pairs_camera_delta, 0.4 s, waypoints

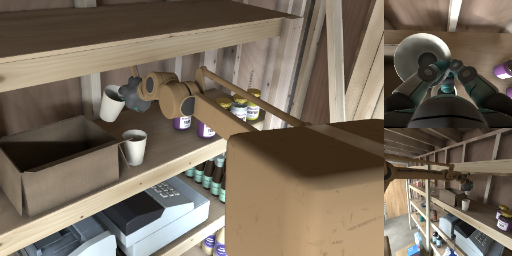R -201 -97 1123, -56 8 83, 82 18 54, 4, tips 0 -11 120, 11 6 121, -11 7 121. Camera 683, 7 -88 -47

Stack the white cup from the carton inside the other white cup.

position x=+45 y=+12 z=-3 rotation rx=-5.1 ry=+4.7 rz=-14.3 grip=-4 thumb thumb_x=-1 thumb_y=+9 thumb_z=-6 index index_x=-7 index_y=-5 index_z=-4 middle middle_x=+8 middle_y=-7 middle_z=-6
